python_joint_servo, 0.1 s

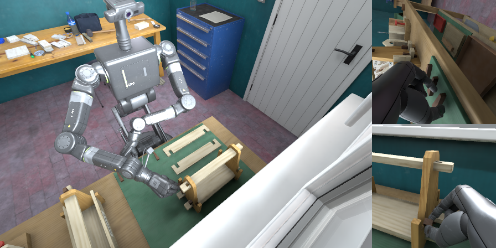R joints 56 40 -63 83 54 -20 48, 640 -121 97, 27 62 -74, 93 3 36, 2, tips 15 33 124, 16 55 126, 7 45 63, -10 43 56, -22 42 50. L joints 56 -4 -88 93 18 -58 -3, 383 -235 26, 62 -4 -79, 6 100 0, 14, tips 15 -27 125, 15 -68 126, 7 -44 74, -10 -40 66, -22 -40 59. Torso joints 284. Base. Camera 908 -284 880, -52 39 -75, 59 81 1
right.servo_j([0.984, 0.699, -1.105, 1.444, 0.944, -0.347, 0.831])
right.gripper.move(0.002)
right.move_thumb(0.015, 0.033, 0.124)
right.move_index(0.016, 0.055, 0.126)
right.move_middle(0.007, 0.045, 0.063)
right.move_ring(-0.010, 0.043, 0.056)
right.move_little(-0.022, 0.042, 0.050)
left.servo_j([0.983, -0.069, -1.533, 1.620, 0.306, -1.010, -0.060])
left.gripper.move(0.014)
left.move_thumb(0.015, -0.027, 0.125)
left.move_index(0.015, -0.068, 0.126)
left.move_middle(0.007, -0.044, 0.074)
left.move_ring(-0.010, -0.040, 0.066)
left.move_little(-0.022, -0.040, 0.059)
torso.move(0.284)
base.move(0.000, 0.000, 0.000)

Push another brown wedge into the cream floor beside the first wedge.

right.servo_j([1.102, 0.685, -1.200, 1.377, 1.161, -0.448, 0.766])
right.gripper.move(0.000)
right.move_thumb(0.017, 0.042, 0.121)
right.move_index(0.018, 0.045, 0.123)
right.move_ring(-0.010, 0.042, 0.056)
right.move_little(-0.021, 0.041, 0.051)
left.servo_j([0.981, -0.068, -1.534, 1.611, 0.305, -1.000, -0.063])
left.move_thumb(0.015, -0.026, 0.125)
left.move_index(0.015, -0.067, 0.125)
left.move_middle(0.006, -0.044, 0.075)
left.move_ring(-0.010, -0.040, 0.065)
left.move_little(-0.022, -0.040, 0.060)
